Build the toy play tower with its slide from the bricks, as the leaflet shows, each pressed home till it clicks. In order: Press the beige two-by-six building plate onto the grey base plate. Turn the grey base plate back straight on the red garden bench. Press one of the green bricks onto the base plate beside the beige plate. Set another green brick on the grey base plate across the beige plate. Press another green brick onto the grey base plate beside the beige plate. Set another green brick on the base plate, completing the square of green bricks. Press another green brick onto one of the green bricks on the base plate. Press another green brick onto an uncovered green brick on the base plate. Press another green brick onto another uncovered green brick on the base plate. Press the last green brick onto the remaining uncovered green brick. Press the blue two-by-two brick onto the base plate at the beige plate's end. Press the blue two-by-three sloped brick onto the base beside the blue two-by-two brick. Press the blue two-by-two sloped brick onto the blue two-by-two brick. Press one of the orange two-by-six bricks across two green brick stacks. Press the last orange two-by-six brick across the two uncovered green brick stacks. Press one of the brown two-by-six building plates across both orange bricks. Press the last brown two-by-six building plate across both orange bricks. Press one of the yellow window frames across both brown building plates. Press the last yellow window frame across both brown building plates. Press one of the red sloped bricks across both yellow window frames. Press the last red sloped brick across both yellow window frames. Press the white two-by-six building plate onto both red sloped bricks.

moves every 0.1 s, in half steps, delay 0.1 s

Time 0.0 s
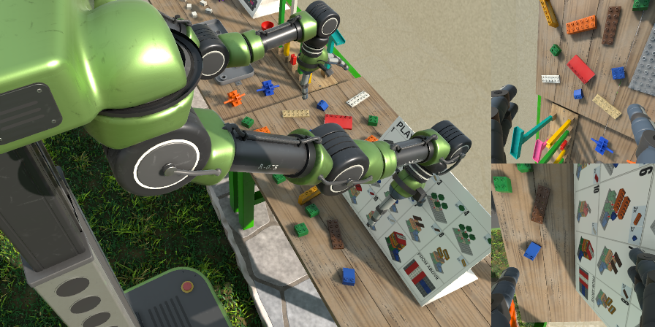C551 R592741410500600500588500548126t500425646i512574647m488574647e535655382 L556732522542588523423548458126t500575645i512426647m488426647e470669475

R495496498 L497498499
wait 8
R494502496 L493498499t500499500i500501500m500501500
R486522493504500494500 L475504503501504502500t500491500i500509500m500509500
R473544488507500486500 L453510508501506506500t500488500i500512500m500512500
R447564476511500480500 L425518514501510508500t500489500i500511500m500511500
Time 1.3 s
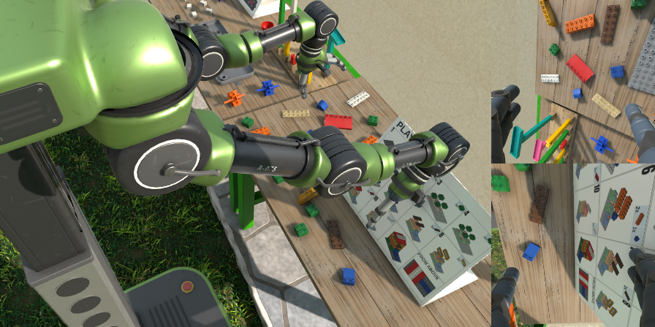C551 R591745410503600502588497548126t500425646i512574647m488574647e530661380 L553733522541589522421547460116t500567646i512434647m488434647e468671474

R425574466513500475500 L405522519502514510500t500489500i500511500m500511500
R396574450513500476500 L383528522505516511500t500489500i500511500m500511500
R377566441512500477500 L371532525505518511500t500489500i500511500m500511500
R364556432510500482500 L363534527506520513500t500498500i500502500m500502500
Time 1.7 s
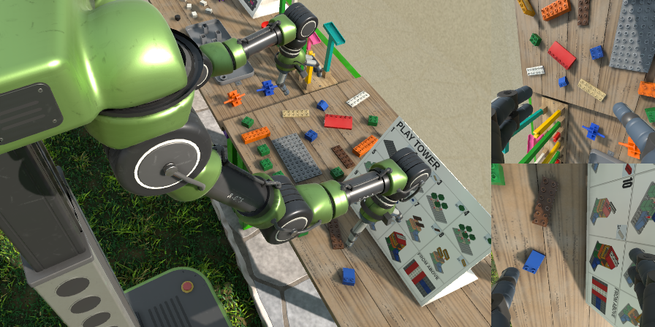C551 R574759403518598509586480547126t500425646i512574647m488574647e504684366 L534737527537590520415542469090t500554646i512447647m488447647e456679472

R360548429508500488500 L363536527504520514500t500487500i500510500m500510500
R360540427 L364536529503520516500t500499500i500500499m500500499
R359534426 L364538529501520517500t500487499i500510500m500510500
R359530426499500503500 L364536529499520518500t500502500i500499500m500499500
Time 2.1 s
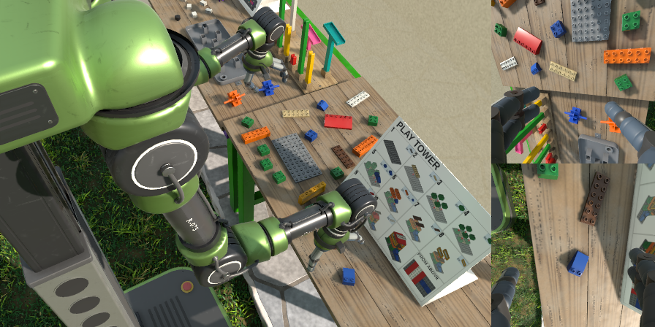C551 R549766390523597512585474546126t500425646i512574647m488574647e476693352 L509744532532593517408535481077t500547646i512452647m488452647e442686469

R358528424498500505500 L363536527499520518500
R358524424496500506500 L363534527499522518500t500505500i500497500m500497500
R358520424495500509500 L363536527497522519500
R358516424493500510500 L363536527497522519500
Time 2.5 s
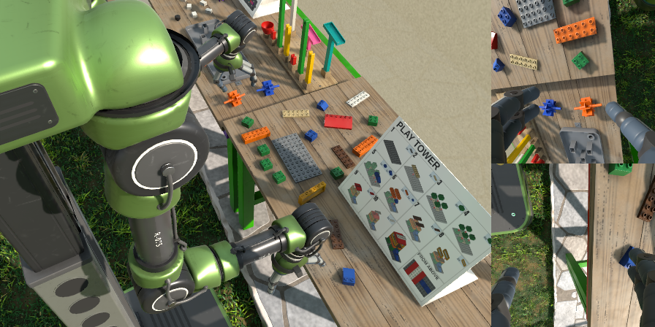C551 R523771377520597510586478547126t500425646i512574647m488574647e453692340 L484751538524596512403525494080t500549646i512452647m488452647e432689466

R360514423492500512500 L364536529498520516500
R359510421493500514500 L363536527499520513500
R359504421493500514500 L364536529499522513500
R359498421493500514500 L363536527498522514500
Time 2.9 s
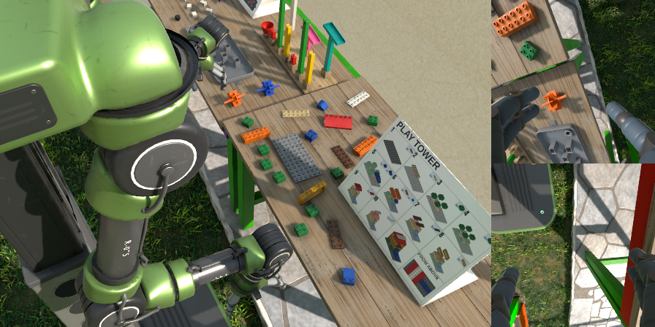C551 R497773363512599506587487547126t500425646i512574647m488574647e434686330 L459758543517598508402516507080t500549646i512452647m488452647e425691463

R362494422491500515500 L363534527498522514500
R376490429491500515500 L363536527498522514500
R394488440492500512500 L364536529498522514500
R420490455495500509500 L364536529498522514500
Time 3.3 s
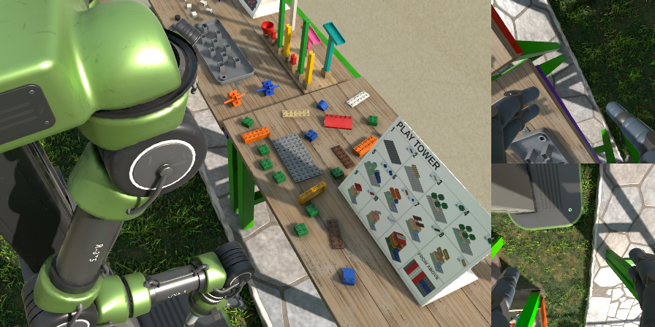C551 R473772350503600502588496548126t500425646i512574647m488574647e419676322 L434765549509599504402508520080t500549646i512452647m488452647e420691462

R444492468496500506500 L366536530498522514500
R468494482498500505500 L382536525497520512500
L402536522498516510500
L434536514499512507500
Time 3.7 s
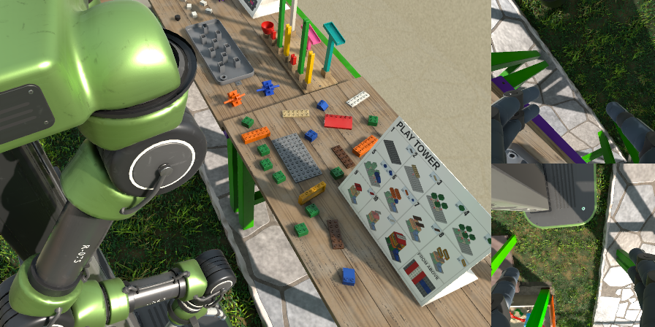C551 R466770346500600500588500548126t500425646i512574647m488574647e415672319 L412771554502600500405502533080t500549646i512452647m488452647e417691466

R501500497 L462536508500508504500
L484524503
L496510502501502502500
hold
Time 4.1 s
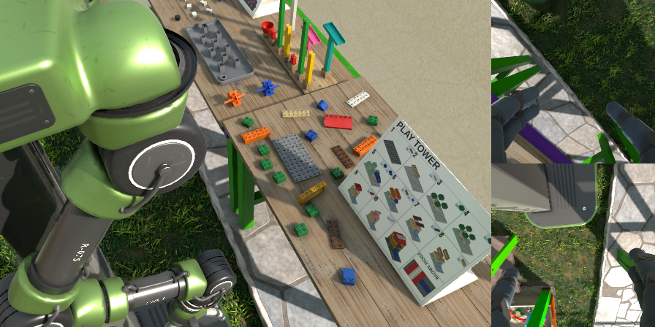C551 R466770346500600500588500548126t500425646i512574647m488574647e414672320 L406777555501600500407501536080t500549646i512452647m488452647e416690468

hold
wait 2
L499500498
B500501498
B498503493
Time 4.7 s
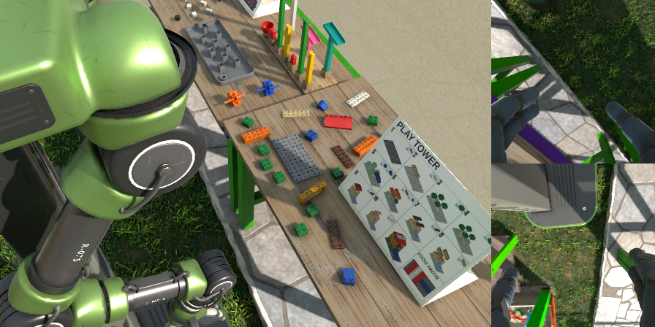C551 R466770346500600500588500548126t500425646i512574647m488574647e414672320 L407777555500600500407500536080t500549646i512452647m488452647e416690468

B496507485
B495512475
B493516466
B491520459
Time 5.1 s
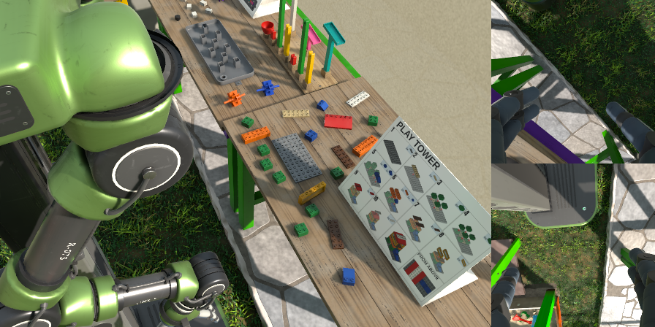C551 R459770346500600500591500541126t500425646i512574647m488574647e405672324 L415776559500600500410500543080t500549646i512452647m488452647e418690472

B490524452
B489527445
B488530438
B487532433
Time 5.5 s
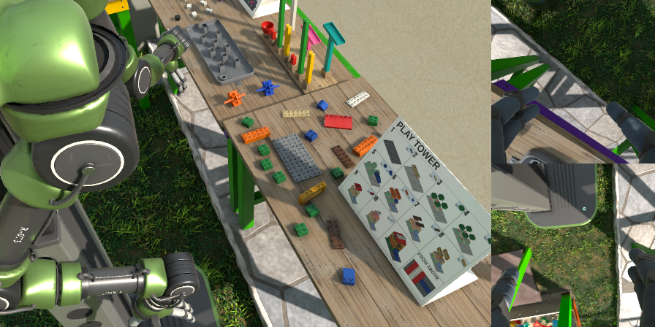C551 R442770349500600500597500526126t500425646i512574647m488574647e386672336 L434777566500600500418500557080t500549646i512452647m488452647e423690480

B487535428
B486536425
B485538422
B485539420
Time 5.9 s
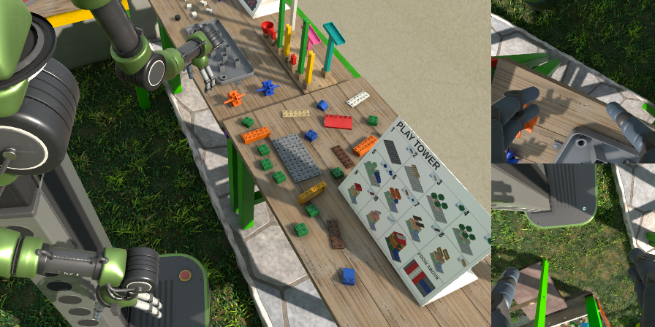C551 R420770358500600500600500503126t500425646i512574647m488574647e363672358 L462777570500600500433500574080t500549646i512452647m488452647e432690489

B485539419
B485539419
B485539420
B486538422
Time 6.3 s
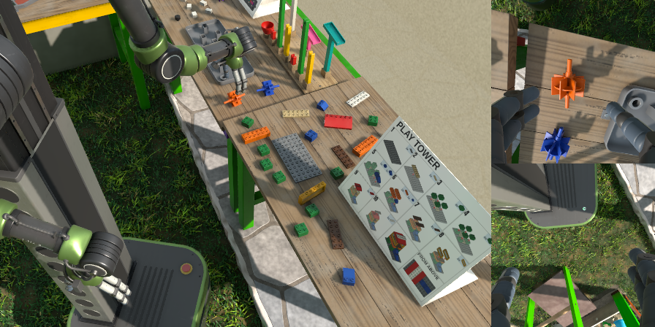C551 R400770372500600500598500478126t500425646i512574647m488574647e344672386 L493777568500600500454500589080t500549646i512452647m488452647e443690496

B486536426
B486534430
B487531434
B489529439
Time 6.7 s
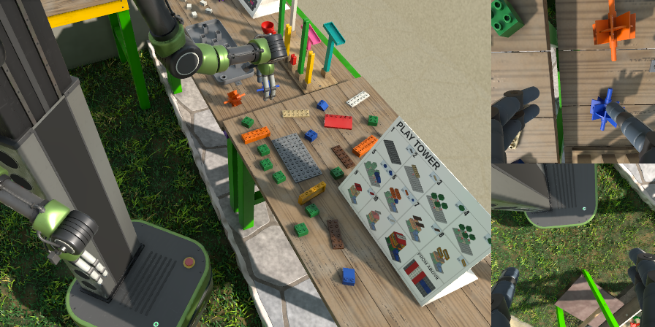C551 R385770389500600500591500458126t500425646i512574647m488574647e334672414 L518777560500600499474500597080t500549646i512452647m488452647e455690500

B490526446
B490523453
B492519461
B494515469
